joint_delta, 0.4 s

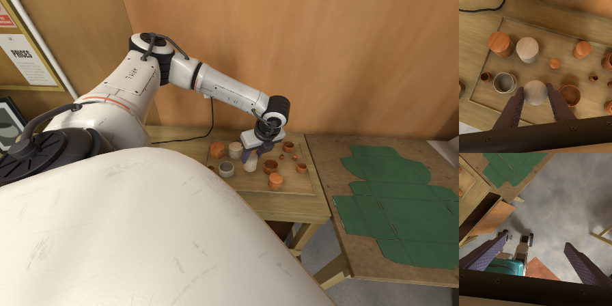R joints 156 32 -124 86 -39 104 -137, 390 -206 1276, 0 0 -100, 0 -100 0, 128. L joints 101 63 -120 107 -109 81 -53, 442 422 873, 6 34 -94, 98 -18 0, 48. Torso joints 381. Base. Head 57 44. Camera 116 69 1354, 39 60 -70, 84 -55 0

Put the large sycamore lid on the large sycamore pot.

R500501500501499499500500 L564655511620475576446490 B500500500
